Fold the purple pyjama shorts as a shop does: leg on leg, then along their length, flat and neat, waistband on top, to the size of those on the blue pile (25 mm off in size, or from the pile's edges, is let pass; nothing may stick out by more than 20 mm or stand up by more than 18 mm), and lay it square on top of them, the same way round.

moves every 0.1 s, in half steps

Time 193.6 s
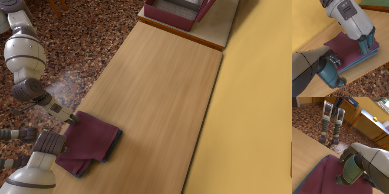C566 R402699266518598492411519541052t521522653i529594654m506594655e392633157 L400700304486599507410485541052t521478653i530406655m506406654e343630419

R508466523e514482523 L508466521
R511476531e517492531 L511476531
R515490537i501500501e519496536 L513490536
R516502535e518500534 L514502534
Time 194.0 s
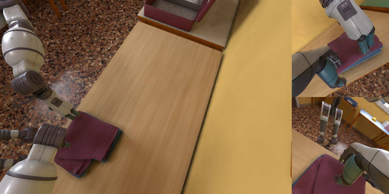C566 R405695272517598492411519541052t521522653i530594655m506594655e395631162 L402696310486599507410485541052t521478653i530406655m506406654e339626422

R511512526 L511512526
R506520516 L506520516
R503526508 L504526506
R501528503 L502530501
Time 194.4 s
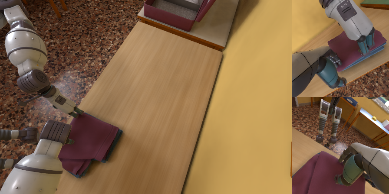C566 R406700275517598492411519541052t521522653i530594655m506594655e397632166 L403700313486599507410484541052t521478653i530406655m506406654e337628424

R500526500 L500528500e500508500
R498522499 L500522500e500504500
R498518499 L500516500
R500516500 L500516500
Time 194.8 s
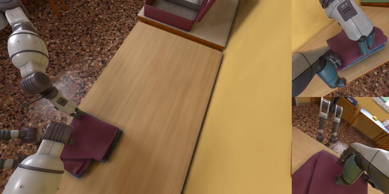C566 R405703275517598492411519541051t521522653i530593655m506593655e397634166 L403704313486599507410485541051t521478653i530407655m506406654e337630424

Rm500501500
R503508499i499501500
Ri499501499m500502500 Li500498500
hold
Ri500501500
Rm500502501
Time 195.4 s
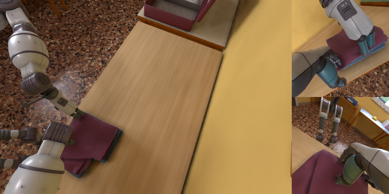C566 R405704275517598492411519541052t521522653i530594654m506594654e397635166 L403704313486599506410485541052t521478653i530407654m506406654e337630424

Li500497500m500498501
R503502499i500501500 L500502500
R503498499 L500498500
R503492499 L502492501
R503484499 L502486501
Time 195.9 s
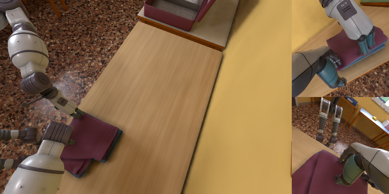C566 R406703275517598492411519541053t521522653i530595654m506595655e397635166 L403703313486599506410485541053t521478653i530405654m506405655e337630424

R501476498 L500478500
R500470500e502482501 L498472499
R501466498i500499500m500499500e502480501 L500466500i500501500m500500499
R504464495e501478498 L501466503498500499500m500501499
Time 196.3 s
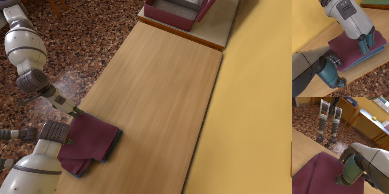C566 R406697275518598492411519541053t521522653i530595654m506595655e397632166 L403698313486599507410485541053t521478653i530405654m506405655e336628424

R507466490 L505466504499500497500
R510468487 L507468505499500497500i500501500
R512472481 L510468507499500497500
R516474478 L513470510497500497500e488482508
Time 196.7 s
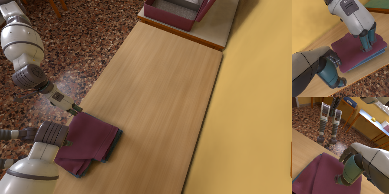C566 R408690272518598492411519541052t521522653i530594654m506595655e396629164 L405691314488599505410487541052t521478653i530406654m506405654e335625425

R516476477 L513474510
R515480480 L511478509499500497500
R512486481 L509482508
R510490487 L506486507499500497500
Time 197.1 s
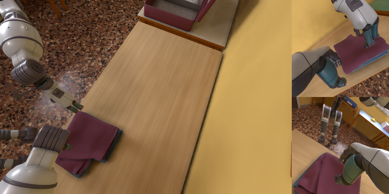C566 R411687267518598492411519541052t521522653i530594654m506595655e395627161 L407687316490599505410489541052t521478653i530406654m506405654e333623426

R508494491 L505492504
R504498495 L501496503
hold
L500500500
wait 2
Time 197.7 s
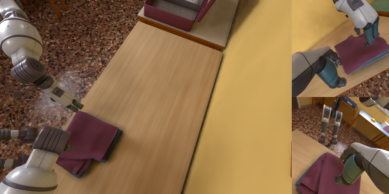C566 R412686267518598492411519541052t521522653i530594654m506595655e394627160 L407686316490599504410490541052t521478653i530406654m506405654e333622426

R498500495 L502500501
R496500490 L503500503
R492502483 L504498506
R490504478e489496480 L505498509
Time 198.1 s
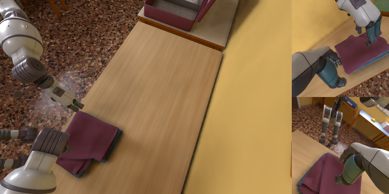C566 R411686265518598492411519541052t521522653i530594654m506595655e393627158 L408686317490599504410490541052t521478653i530406654m506405654e332622426

R486508472e485496474 L508498512499500497500
R485510468 L509498515
R484512465 L510496517
R484514465 L510496517499500497500
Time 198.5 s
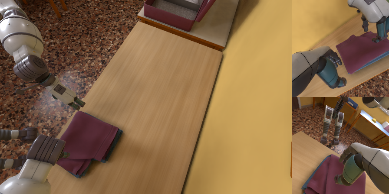C566 R408688260518598492411520541052t521522653i530594654m506595655e390627152 L409685319491600504410491542052t521478653i530406654m506405654e330623428

R484518465 L512496518
R485518470 L510496517
R485520470 L510496517
R485524470 L511498515499500497500
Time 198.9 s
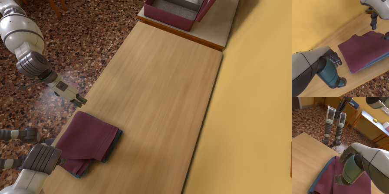C566 R405691253518598492411519541052t521522653i530594654m506595655e385629146 L411685323493600503409492542052t521478653i530406654m506405654e328623429

R486530470e479508474 L511498515
R489532476e483508480 L511496515
R492532483e489508489 L510496517
R494534493e495514496 L508498517499500497500
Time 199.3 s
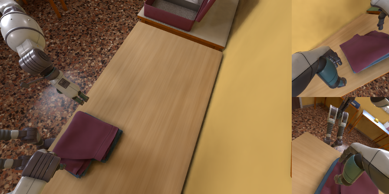C566 R402698247518598492411519541052t521522653i530594654m506595655e382631142 L414684326494600503409493542052t521478653i530406654m506405654e326623430

R498530499e500510500 L507498514
R497528501 L506498511
R497522501 L506500507
R500516500 L505498504e497492503
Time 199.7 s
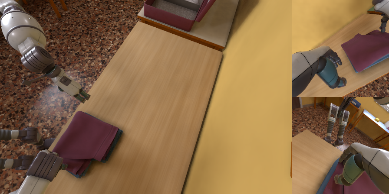C566 R402704247517598492411519541052t521522653i530594654m506594655e382633142 L415683329495600502409495542052t521478653i530406654m506405654e324623431

R500510500 L503500503
hold
R500502500
L500500500
hold
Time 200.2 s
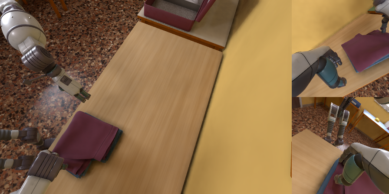C566 R402704247517598492411519541052t521522653i530594654m506593654e382633142 L416683329495600502409494542052t521478653i530406654m506405654e324622431

R503498499m500502500
R502486501
R501474503
R500464511
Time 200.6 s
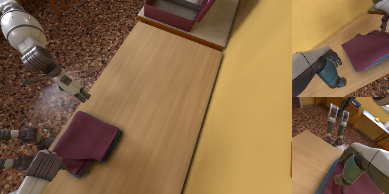C566 R402701247518598492411519541052t521522653i530594654m506595654e382633142 L416683329495600502409494542052t521478653i530406654m506405654e324622431

R499462523
R502468546m500499500
R506478563e539488551
R507488577e544494564
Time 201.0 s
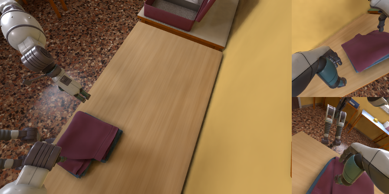C566 R402695257518598492411519541052t521522653i530594654m506594654e387631148 L416683329495600502409494542052t521478653i530406654m506405654e324622431

R507496581e545496569
R506504578e542504570
R508508569e534508562
R507514551e524512547
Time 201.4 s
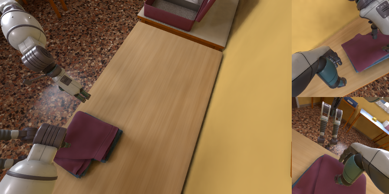C566 R404696272517598491411519541052t521522653i530594654m506594654e395631162 L416683329495600502409494542052t521478653i530406654m506405654e324622431

R506522533e514512530
R503528514e505514513
R500526504e500514504
R499526497e498512499
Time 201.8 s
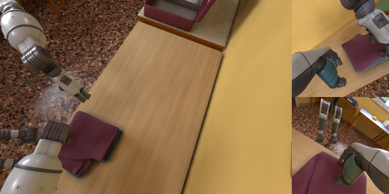C566 R404701275517598492411519541052t521522653i530594654m506594654e397633166 L416683329495600502409494542052t521478653i530406654m506405654e324622431

R501522498
R501518498
R500514500
R500508500
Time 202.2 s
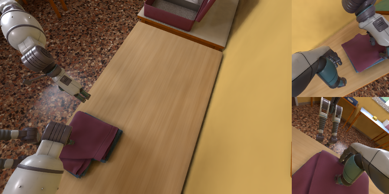C566 R404704275517598492411519541051t521522653i530594654m506594654e397635166 L416683329495600502409495542052t521478653i530406654m506405654e324622431

R500502500m500501501
R500490500i500501501
R502476501
R506464507
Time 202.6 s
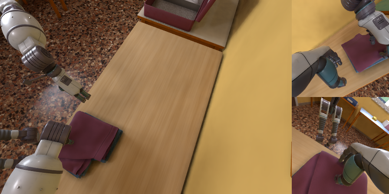C566 R405701275517598492411519541052t521522653i530595655m506595655e397634166 L416683329495600502409494542052t521478653i530406654m506405654e324622431

R508462517
R512468529e515480530
R515480537e519484538
R517492542
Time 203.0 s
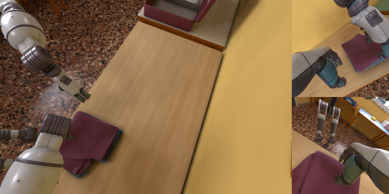C566 R407695281518598492411519541053t521522653i530595655m506595655e399631171 L416683329495600502409494542052t521478653i530406654m506405654e324622431

R518504540
R514514530
R508522517
R502526505
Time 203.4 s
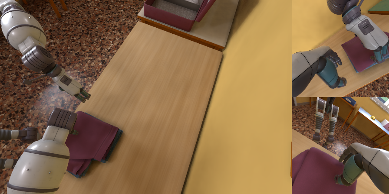C566 R410699286517598492411519541053t521522653i530595655m506595655e402633177 L416683329495600502409494542052t521478653i530406654m506405654e324622431

R499526502
R500526500
R500524500e499506502
R500518500
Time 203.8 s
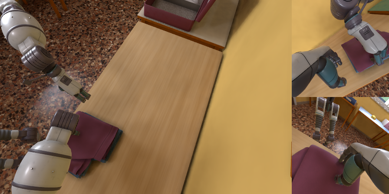C566 R409703286517598492411519541052t521522653i530594655m506594655e402635177 L416683329495600502409494542052t521478653i530406654m506405654e324622431

R500512500
Ri500500499
hold
Rm500501500
hold
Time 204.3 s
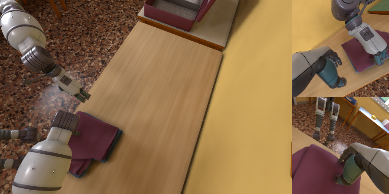C566 R409704286517598492411519541052t521522653i530594654m506594654e401635177 L416683329495600502409494542052t521478653i530406654m506405654e324622431

Ri501502501
hold
Rt500499501i500503501m500503500 Lt500501500i500499500m500499500
R500500500t500496500i500507500m500507500 Lt500504500i500496500m500496500
R500494500t500492500i500512500m500511500 L499498502t500508500i500492500m500492500
R500486500t500490500i500516500m500515500 L499494502t500510500i500490500m500490500
R500480500t500489500i500518499m500517499 L499492502t500512500i500489500m500489500
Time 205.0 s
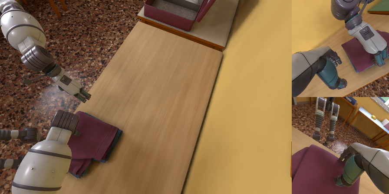C566 R409703286517598492411519541069t521515653i530604655m506604654e401635177 L416683329495600502409494542066t521485653i530398655m506398654e324622431

R500472500t501488500i500516498m500514499 L499490502t500512500i500489500m500489500
R500466500t501488500i500512499m500508500 L500488504t500512500i500489500m500489500
R500462500t500488500i500506500m500506501 L499488506t500511500i500489500m500489500
R500462500t500489500i500504501m500507501e503476503 L499488506t500511500i500489500m500489500
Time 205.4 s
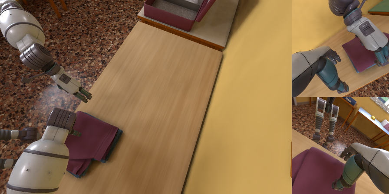C566 R409697286518598492411519541096t522502653i530621653m506617654e402632177 L416681330495600502409494542091t521498654i530386655m506386654e323621431

R503462499t500489499i499504501m500509500e503474503 L498488504t500511499i500491500m500489500
R504462500t500490499i500507500m500510500e502478501 L500486504t500511498i500490499m500489500
R505464498t500493499i500506499e501482498 L500486504
R508462497 L500486504t500504499
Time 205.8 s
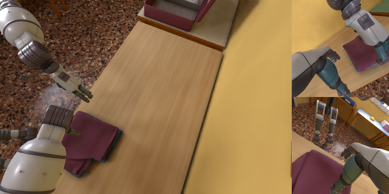C566 R410689286518598492411519541119t521487652i530629654m506629654e402628177 L415678331495600502409495542119t521513652i530371654m505371654e323620431

R510462496 L498488504
R510464496 L498488506
R511464494 L498488506
R513464495 L498488504
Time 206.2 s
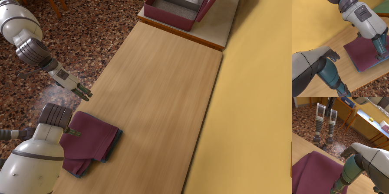C566 R412681285518598492411519541119t521486652i530626655m506630654e402625176 L415676332495600502409495542119t521514652i530370654m505370654e322619432

R515464495e500478500 L499488502
R516466494e499478497 L500488504
R517466492e499480497 L500486504
R516468494e499484497 L500488504
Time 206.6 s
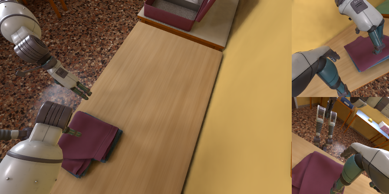C566 R415674284518598492411519541119t521486652i530626655m506630654e402621176 L415673333495600502409494542119t521514652i530370654m505370654e321619432

R516474494 L498490504
R515478495 L500492504
R510484496 L499494502
R508486497 L499496502
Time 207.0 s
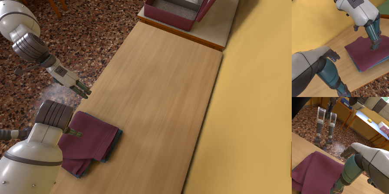C566 R418669283517598492411519541119t521486652i530626655m506630654e402619176 L415671333495600502409495542119t521514652i530370654m505370654e320618432

L499498502
hold
R500500500
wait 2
R501504498
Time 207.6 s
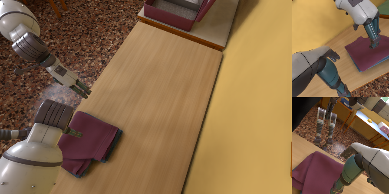C566 R419668283518598492411519541119t521486652i530626655m506630654e402618176 L415671333495600502409494542119t521514652i530370654m505370654e320618432

R501510494
R501518487
R503522484 L501500498
R503530482
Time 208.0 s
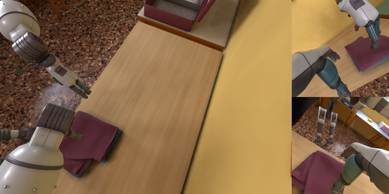C566 R419672280518598492411519541119t521486652i530626655m506630654e401620174 L415671333495600502409494542119t521514652i530370654m505370654e320618432

R502534481e494512484
R502538481e493512482
R502536481
R501538483
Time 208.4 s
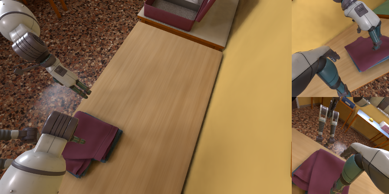C566 R419680276518598492411519541119t521486652i530626655m506630654e400623171 L415671333495600502409494542119t521514652i530370654m505370654e320618432

R502538486
R501540487
R503540488
R501538492e496514494
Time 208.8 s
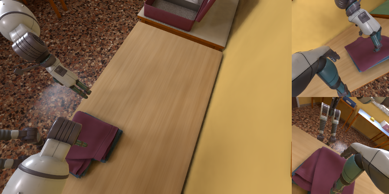C566 R420688274518598492411519541119t521486652i530626655m506630654e399627169 L415671333495600502409494542119t521514652i530370654m505370654e320618432

R501538494e497512497
R500538496e497514497
R500540496e497520497
R501538498e498520499
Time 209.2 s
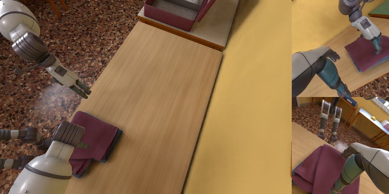C566 R420695273518598492411519541119t521486652i530626655m506630654e398631168 L415671333495600502409494542119t521514652i530370654m505370654e320618432

R500536500e500514500
R500530500
R499526497
R500518500
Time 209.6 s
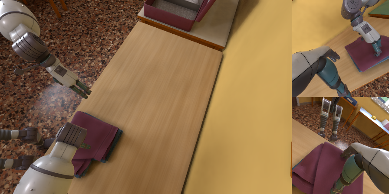C566 R420701273517598492411519541119t521486652i530626655m506630654e398633168 L415671333495600502409495542119t521514652i530370654m505370654e320618432

R500518500i500505498
Ri500506498
hold
Ri501507498m500502501
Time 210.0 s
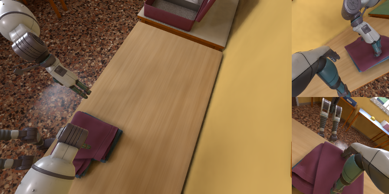C566 R420702273516598493411518541119t521486652i529629654m506629654e398634168 L415671333495600502409494542119t521514652i530370654m505370654e320618432

hold
Ri501505498m500502501
R498508499
R498504499
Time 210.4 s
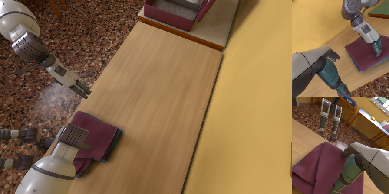C566 R420701273516598493411517541119t521486652i530631653m506630655e398634168 L415671333495600502409494542119t521514652i530370654m505370654e320618432

R500496500
R500488500i501501500m500501500
R500478500
R498470499i500498501
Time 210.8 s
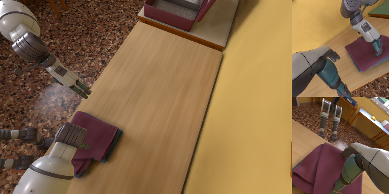C566 R420698273517598492411519541119t521486652i531633652m506631655e398633168 L415671333495600502409494542119t521514652i530370654m505370654e320618432

R500464500i499497501e502476501
R500462500i499497501m500499499
R499462502500502500500
R496464500m500499500
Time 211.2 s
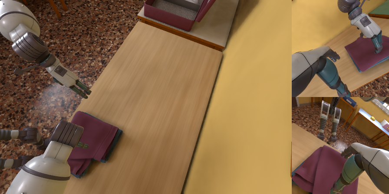C566 R419691273517598492411519542119t521486652i530630653m506630654e398629167 L415671333495600502409494542119t521514652i530370654m505370654e320618432

R495464502500502500500
R492464503500504500500
R490464504
R489464506e500478500
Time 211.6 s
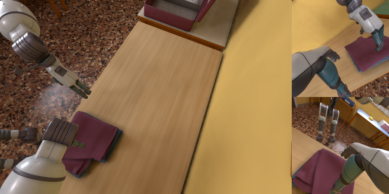C566 R418683273517598492412519543119t521486652i530630653m506630655e398626167 L415671333495600502409494542119t521514652i530370654m505370654e320618432

R487464505500504500500e500476500
R486466507e500478500
R484468506499504502500
R484468506
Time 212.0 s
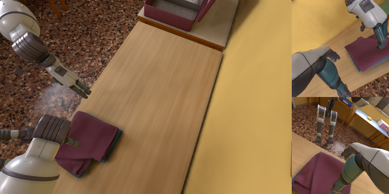C566 R415676275517598491413519545119t521486652i530630653m506630655e398622167 L415671333495600502409494542119t521514652i530370654m505370654e320618432

R486472507500502500500
R486476507500502500500
R489482506
R490486502
